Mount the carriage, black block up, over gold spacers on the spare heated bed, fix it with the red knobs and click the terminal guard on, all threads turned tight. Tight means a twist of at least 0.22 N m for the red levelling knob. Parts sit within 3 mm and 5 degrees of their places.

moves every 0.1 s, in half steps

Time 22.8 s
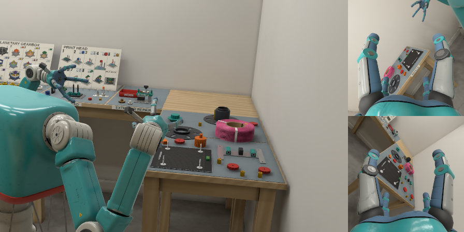C516 R495587545510510599598485491126t500427623i572500623m500572623r428500623e462646475 L407581645586506449449503414126t500573623i573500623m500427623r427500623e320637683

R500498500 L500498500
R498492500e505500507 L498492498
R498480498e515496521 L498480498e492478501
R498466498e520486528 L498464498e488460500
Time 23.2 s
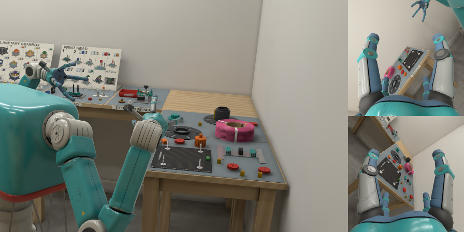C516 R495585545510510599599485491126t500427623i572500623m500572623r428500623e464645476 L407579645586506449449503414126t500573623i573500623m500427623r427500623e320635683

R500454498e522472526 L498452500e489448502
R500446500e527462521 L500446500e493444505
R500450500e519462517 L500452500e496450501
R500454500e511464516 L500456500e494454499
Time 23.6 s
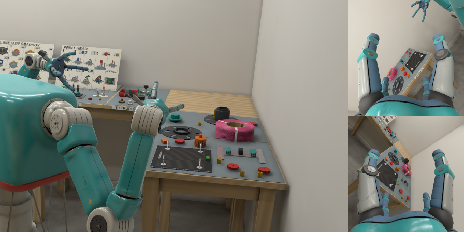C516 R495575545510510599598485491126t500427623i572500623m500572623r428500623e469637481 L407569645586506449449503414126t500573623i573500623m500427623r427500623e318623684

R498456500e508466515 L498458498e492456497
R498456500e508464513 L500456498e494454499
R500456500e510464516 L500456500e494454499
R500460500e509468518 L500458500e492458497
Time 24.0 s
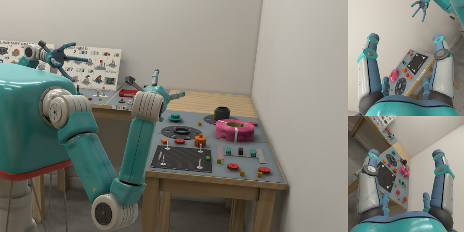C516 R495566545510510599599485491126t500427623i572500623m500572623r428500623e472629484 L407560645586506449449503414126t500573623i573500623m500427623r427500623e317613684

R500468498e501474520 L500468500e489466492
Re499490520 Le491482494
hold
R500498500
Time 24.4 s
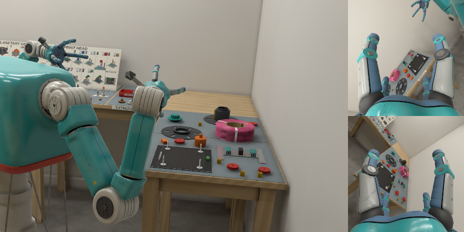C516 R495562545510510599599485491126t500427623i572500623m500572623r428500623e472626488 L407556645586506449449503414126t500573623i573500623m500427623r427500623e315608683

hold
L498494500
R498496500t500502500i498500500m500498500r502500500
R501494508496500499500t500511500i489500500m500489500r511500500
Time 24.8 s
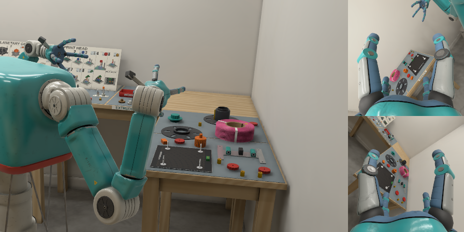C516 R495562545510511599598485491126t500429623i571500623m500571624r429500623e472626488 L407556646586506449449503414126t500573623i573500623m500427623r427500623e315608683

R503492519490502500500t500512500i488500500m500488500r512500500
R510490538482502501500t500510499i490500499m500490499r510500499
R517492558472502499500t500507499i490500499m500490499r510500499
R520498572466502498500t500506500i489500500m500489500r511500500
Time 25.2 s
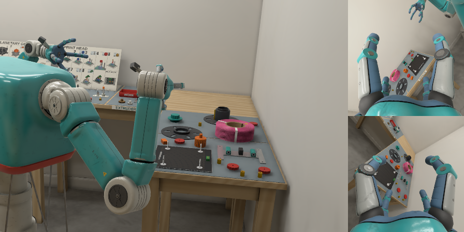C516 R498561555511527595598484493100t500443623i556500623m500556623r444500623e480617484 L407556646586506449449503414126t500573623i573500623m500427623r427500623e315608683

R519508582464504500500t500505500i488500500m500488500r512500500
R513518589464504500500t500506500i488500500m500488500r512500500
R508526595464504500500t500507500i488500500m500488500r512500500
R498534595462504498500t500508500i495500500m500495500r505500500
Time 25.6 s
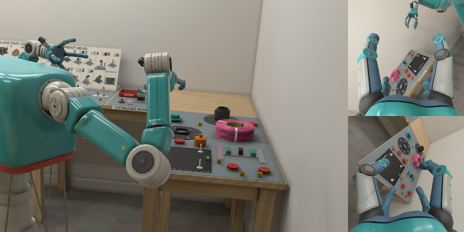C516 R501567575514553584598482495078t500450623i542500623m500542623r458500623e493596483 L407556646586506449449503414126t500573623i573500623m500427623r427500623e315608683

R489542589464504498500t500508500i495500500m500495500r505500500
R481548576466504498500t500509500i496500500m500496500r504500500
R475552563466504498500t500501500i494500499m500494499r506500499
R476546547472502499500t500515497i474500492m500474492r526500492
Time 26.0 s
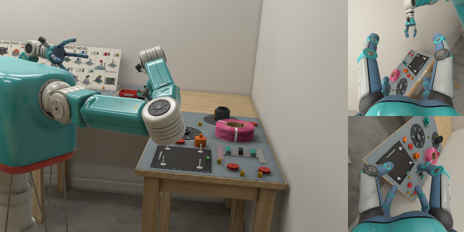C516 R498579590517573566598480497065t500458623i536500623m500536623r464500623e500567487 L407556646586506449449503414126t500573623i573500623m500427623r427500623e315608683

R483536528480502501500t500503500i496500500m500496500r504500500e482362513
R487528514486502502500t500518496i482500494m500482494r518500494
R488526510486502500500t500497501i513500503m500513503r487500503e433330527
R488524512486502500500e435354548
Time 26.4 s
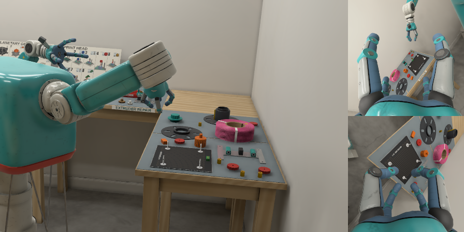C516 R495586593518581556598479498046t500468622i528500621m500528621r472500621e491533491 L407556645586506449449503414126t500573623i573500623m500427623r427500623e316608683

R485538516480502499500e453390575
R487560518472502499500e471418603
R485576518465502500500e491450616
R487578514465502500500e507482613
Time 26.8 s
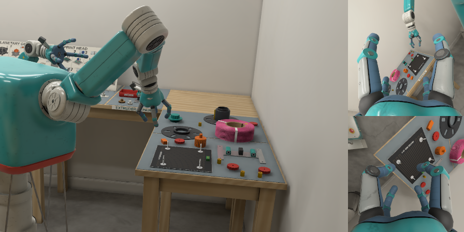C516 R493598597519590539598479500061t500463623i538500623m500537623r463500623e485514513 L407556646586506449449503414126t500573623i573500623m500427623r427500623e315608683

R494566509472502499500e515504590
R497548504480502499500e516514560
R498526500488502500500e513514533
R498508500e506506511
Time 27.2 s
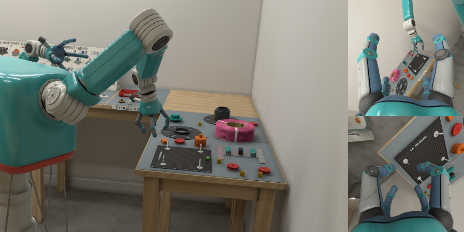C516 R492610598520595524598479502062t500463623i538500623m500538623r462500623e488516527 L407556646586506449449503414126t500573623i573500623m500427623r427500623e315608683

hold
hold
R500496498
B500500497
B500500489
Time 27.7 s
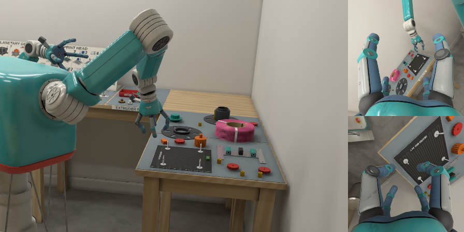C516 R492610598519595523598479502062t500463623i538500623m500538623r462500623e488516527 L407556646586506449449503414126t500573623i573500623m500427623r427500623e315608683

B500500474
R499498496 L499498496 B499500459
B499498448
R500498498 L502498498 B499497439
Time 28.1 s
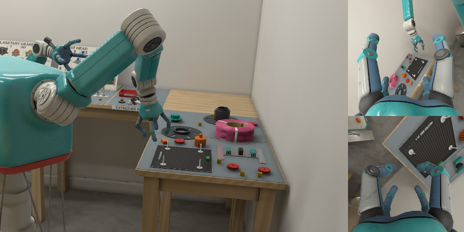C516 R494610585522595521598479492062t500463623i538500623m500538623r462500623e482516515 L414556642580506440440503420126t500573623i573500623m500427623r427500623e327608689

B500496431
B500494426
B499492427
R500498500 B499490430
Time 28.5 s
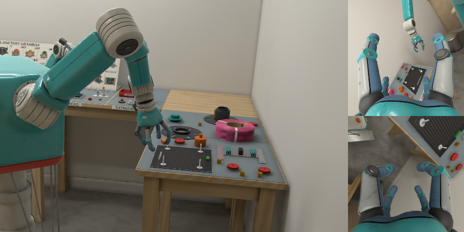C516 R494610564525595517594479474062t500463623i538500623m500538623r462500623e468516495 L426556634568506426426503433126t500573623i573500623m500427623r427500623e353608697

B499488434
B499485444
B499484454
B500482466
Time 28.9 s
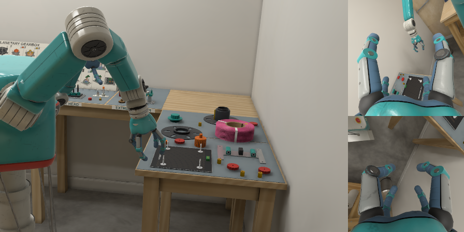C516 R490610541528595512587479455062t500463623i538500623m500538623r462500623e453516480 L438556623551506414414503449126t500573623i573500623m500427623r427500623e376608700

B499481482
R502498500 B499480496
R498496502 B500479495
B501479489
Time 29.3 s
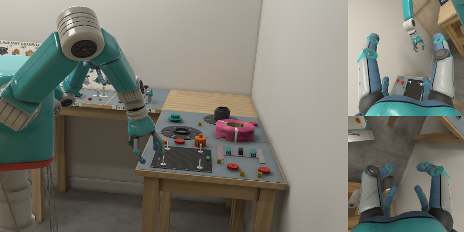C516 R490610537529595510585479452062t500463623i538500623m500538623r462500623e450516478 L442556622547506412412503453126t500573623i573500623m500427623r427500623e383608700

B503479481
B505478475
B508477473
B510476471
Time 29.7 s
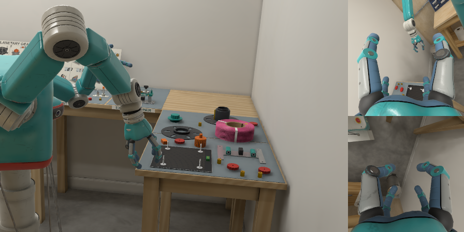C516 R489610525530595507579479442062t500463623i538500623m500538623r462500623e443516472 L450556615537506407407503463126t500573623i573500623m500427623r427500623e400608700

B511475465
B513473460
R500498498 B515472456
B516470451
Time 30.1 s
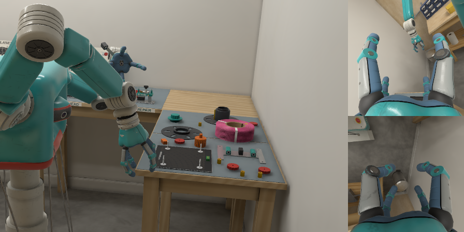C516 R486610509531595502568479430062t500463623i538500623m500538623r462500623e432516464 L464556604521506402402503480126t500573623i573500623m500427623r427500623e429608697

R500498498 B516469445
B517467443
B518464441
L503498496 B518463439
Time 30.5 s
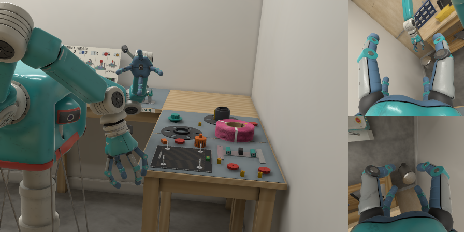C516 R480610491530595496553479418062t500463623i538500623m500538623r462500623e416516457 L477556589501506400400503499126t500573623i573500623m500427623r427500623e467608685

L500498498 B518461438
B519458440
B520456442
B520454444
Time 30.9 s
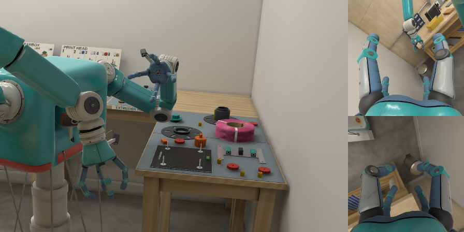C516 R468610472528595488531479407062t500463623i538500623m500538623r462500623e397516455 L488556568477506403403503524126t500573623i573500623m500427623r427500623e501608663

R498498500 B521452448
B524450448
L493494503 B499498515
B498497539
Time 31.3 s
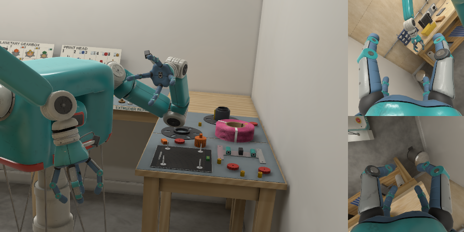C516 R453610463526595484517479404062t500462623i538500623m500538623r462500623e382516457 L488556554462506408408503538126t500573623i573500623m500427623r427500623e512608650

R500500500 L498498502
hold
R512504492
R498502489
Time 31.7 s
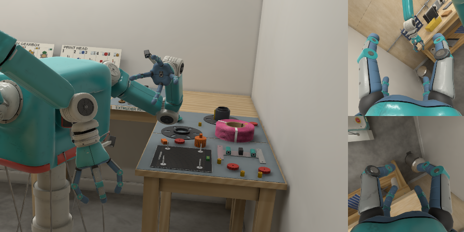C516 R465610468527595487526479406062t500462623i538500623m500538623r462500623e395516454 L490556562472506404404503528126t500573623i573500623m500427623r427500623e503608660

hold
hold
hold
hold
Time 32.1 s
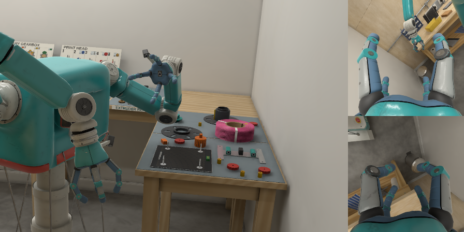C516 R464610468528595487527479406062t500462623i538500623m500538623r462500623e395516454 L489556563472506404404503528126t500573623i573500623m500427623r427500623e503608660

hold
hold
B500500500
hold
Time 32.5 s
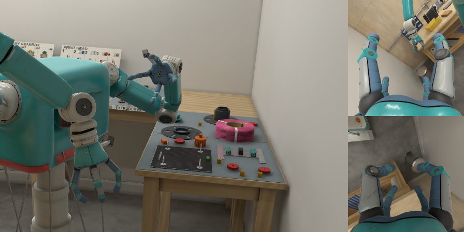C516 R464610468528595487527479406062t500462623i538500623m500538623r462500623e394516454 L489556562472506404404503528126t500573623i573500623m500427623r427500623e503608660

hold
hold
hold
B500500501
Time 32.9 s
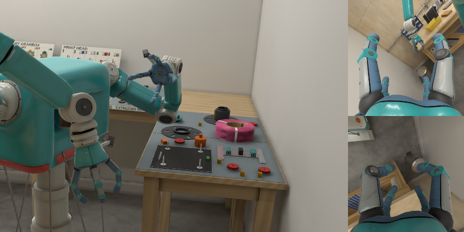C516 R464610468528595487527479406062t500462623i538500623m500538623r462500623e394516454 L489556562472506404404503528126t500573623i573500623m500427623r427500623e503608660

B499500504
B498500508
B498500511
B498500509
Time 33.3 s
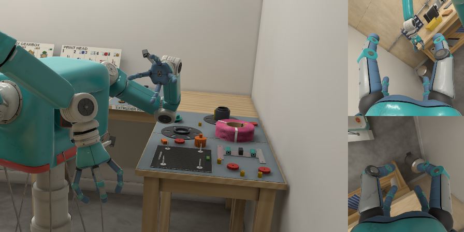C516 R465610468528595487528480406062t500462623i538500623m500538623r462500623e396516454 L489556563473506404404503527126t500573623i573500623m500427623r427500623e501608662

L501496504502500500500t500492500i492500500m500508500r508500500 B501500497
R496498499 L509494510506500501500t500488500i488500500m500512500r512500500
R496498497500502500500 L525492518512498500500t500489500i489500500m500511500r511500500
L537490535520496499500t500491499i490500499m500511499r510500499
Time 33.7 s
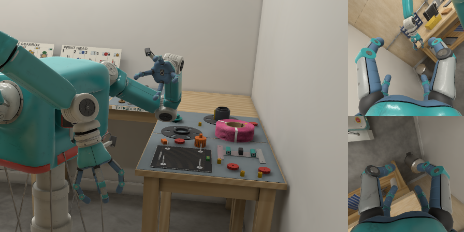C516 R465610468528595487528480406062t500462623i538500623m500538623r462500623e396516454 L492555566474511404403501526110t500562623i562500624m500438624r438500624e502605664

R494496501 L544490550526492500500t500494500i489500500m500511500r511500500
L553498558530490501500t500495500i489500500m500511500r511500500
L559504561532488501500t500495500i488500500m500512500r512500500
R502498500 L557508560530488501500t500494500i488500500m500512500r512500500
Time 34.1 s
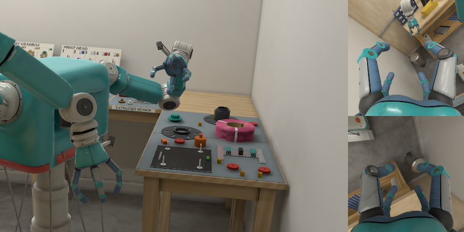C516 R464610468528595487527479406062t500462623i538500623m500538623r462500623e395516454 L504556577480531407402496519090t500554623i549500623m500451623r451500623e503594672

L555514560530486501500t500492500i488500500m500512500r512500500
R500496502500498500500 L555520560531486499500t500491500i488500500m500512500r512500500
L555524558531484499500t500491500i488500500m500512500r512500500
R500498502 L554528554529484499500t500491500i488500500m500512500r512500500
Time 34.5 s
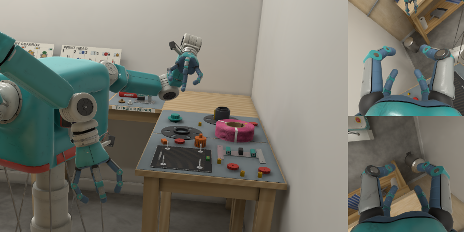C516 R465610468528595487528479406062t500462623i538500623m500538623r462500623e395516454 L517561590490552415401493508066t500544623i535500623m500465623r465500623e501585680

L552532551529484499500t500488500i492500500m500507500r508500500
L550538551529482499500t500488500i494500500m500506500r506500500
L549542549527482496500t500488500i496500500m500504500r504500500
R500498500 L545548548527482494500t500496499i492500498m500508498r508500498
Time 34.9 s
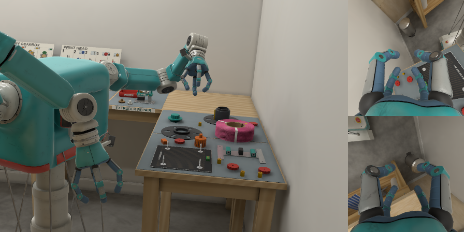C516 R465610468528595487528480406062t500462623i538500623m500538623r462500623e395516454 L528569600500566425400494495045t500532623i527500623m500473623r473500623e498580686

L543552546527480494500t500485494i475500489m500525489r525500489
L540556541525478494500t500497499i497500499m500503499r503500499
L536560537525480494500t500488496i488500494m500512494r512500494
L531564532525480494500t500504503i513500505m500487505r487500505
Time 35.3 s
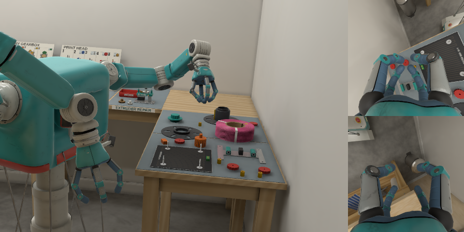C516 R465610468528595487528480406062t500462623i538500623m500538623r462500623e395516454 L539583610514581443402502478021t500521621i514500619m500486619r486500619e495579690

L528568529524478492500m500489504
L526572527522478490500
L523574522522478490500
L517576517522478490500
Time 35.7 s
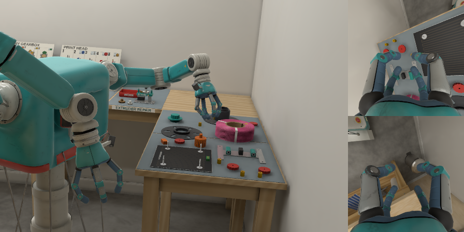C516 R465610468528595487528479406062t500462623i538500623m500538623r462500623e395516454 L545600617528588462408513463035t500524623i524500623m500476623r476500623e492580692

L514578513520478489500
L510580512520478487500
L507578509518478487500e500538490
L503574505516480487500
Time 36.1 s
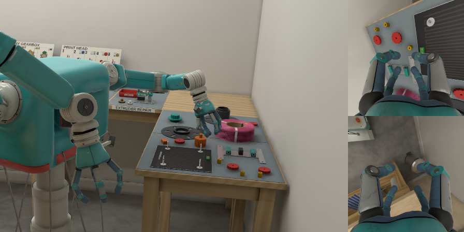C516 R465610468528595487528479406062t500462623i538500623m500538623r462500623e395516454 L548618619541589481417527452036t500525623i525500623m500476623r475500623e492586691

L502564502514482488500
L502542502512488492500
L500522502507494495500
L500506500
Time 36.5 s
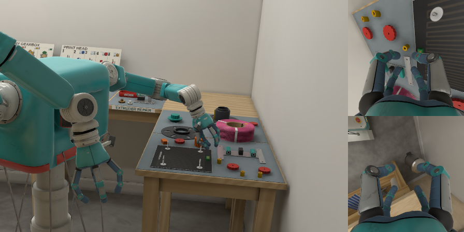C516 R465610468528595487528480406062t500462623i538500623m500538623r462500623e395516454 L549629620548588492424537447036t500525623i525500623m500476623r475500623e492592689

L500500500
hold
hold
hold
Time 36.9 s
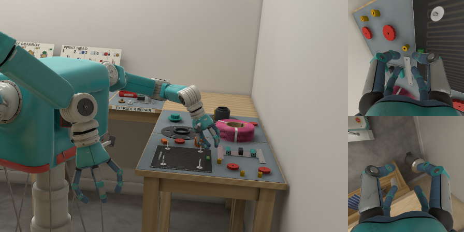C516 R465610468528595487528480406062t500462623i538500623m500538623r462500623e395516454 L549629620548587493424537447036t500525623i525500623m500476623r475500623e492592689

hold
L496494501
hold
hold
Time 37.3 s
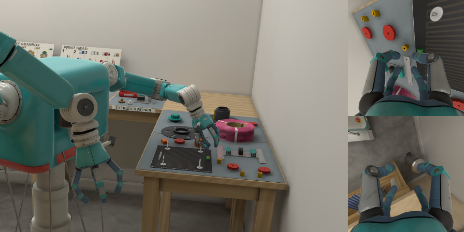C516 R465610468528595487528480406062t500462623i538500623m500538623r462500623e395516454 L549629620548587492424537447036t500525623i525500623m500476623r475500623e492592689

hold
L504492499501498504500
L509486497502498512500
L519486493503500521500
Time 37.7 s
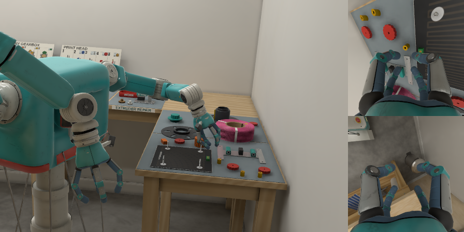C516 R465610468528595487528479406062t500462623i538500623m500538623r462500623e395516454 L550627620544590494423534446036t500525623i525500623m500476623r475500623e494591687

L528494491503500529500
L530512489504500535500
L528528489506500537500
L522540491504500537500
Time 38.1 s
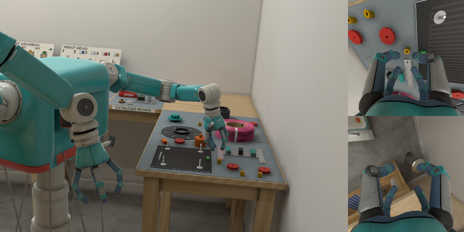C516 R465610468528595487528479406062t500462623i538500623m500538623r462500623e395516454 L556630617521598497417516447036t500525623i525500623m500476623r475500623e502591677

L513544494505500533500t500496500i496500500m500504500r504500500
L504544499504500525500t500495500i495500500m500505500r505500500
L502538500502500514500t500495500i495500500r505500500
L500528500501500506500t500495500i495500500m500505500r505500500
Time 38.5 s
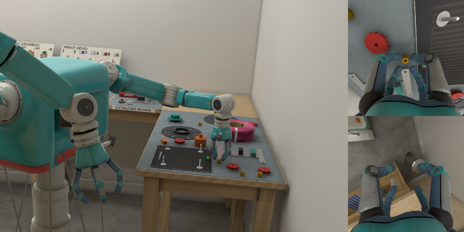C516 R465610468528595487528480406062t500462623i538500623m500538623r462500623e395516454 L557639617502600500415501448029t500521623i521500623m500479623r479500623e505594668

L498514500t500495500i495500500m500505500r505500500
L498506502500500500500t500495500i495500500m500505500r505500500
Lt500495500i494500500m500505500r506500500
Lt500495500i494500500m500505500r506500500
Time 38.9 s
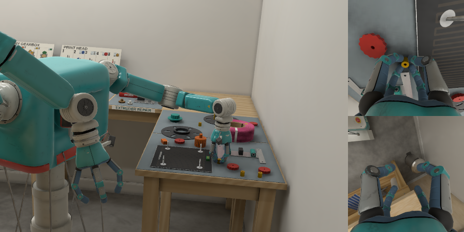C516 R465610468528595487528480406062t500462623i538500623m500538623r462500623e395516454 L557643617500600500415500448016t500514623i515500624m500485623r485500624e505595668

Lt500495500i494500500m500505500r506500500
Lr506500500
Lt500496497i493500496m500507496r507500496
Lt500490494i484500490m500516491r516500490
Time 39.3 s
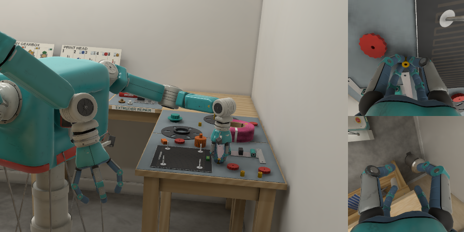C516 R465610468528595487528480406062t500462623i538500623m500538623r462500623e395516454 L557643617500600500415500448012t500512624i513500624m500487624r488500625e505595668

L500496500t500484489i476500483m500523484r523500483
L500490500i476500483m500523484r524500483
L498480500i476500484m500523485r523500484
L498466500
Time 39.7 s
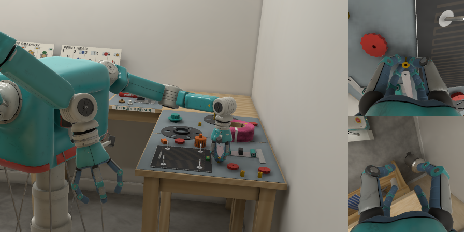C516 R465610468528595487528480406062t500462623i538500623m500538623r462500623e395516454 L557641617500600500415500448009t500510622i511500623m500488622r489500623e506594668

L498456500i477500485
L500454500e504488499
L500460502
L498476500
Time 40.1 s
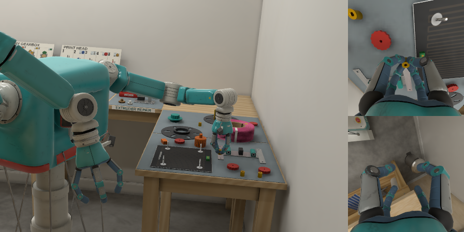C516 R465610468528595487528480406062t500462623i538500623m500538623r462500623e395516454 L557633617500600500415500448009t500510622i511500623m500488623r489500623e507591668

L498488500
hold
hold
L495488507499500494500
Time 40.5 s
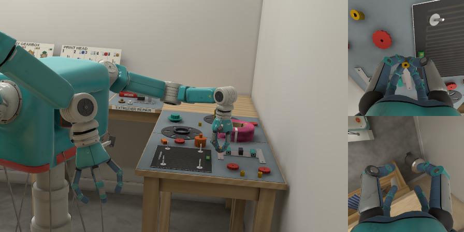C516 R465610468528595487528480406062t500462623i538500623m500538623r462500623e395516454 L557631617500600500415500448009t500510622i511500623m500488623r489500623e507590668

L489476514500500488500
R498496502 L476462534499500482500
L462458555500500478500
L449470575498500486500
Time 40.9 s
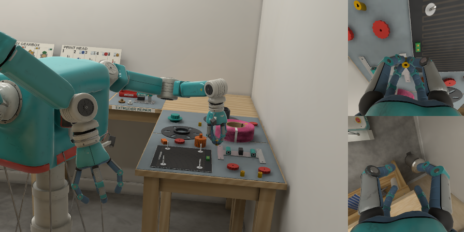C516 R465610468528595487528480406062t500462623i538500623m500538623r462500623e395516454 L553625624513599499416511448009t500510622i511500623m500488623r489500623e501587680

L443486584498500498500
L448508578500500512500
L458524566503500521500
L474526544503500521500
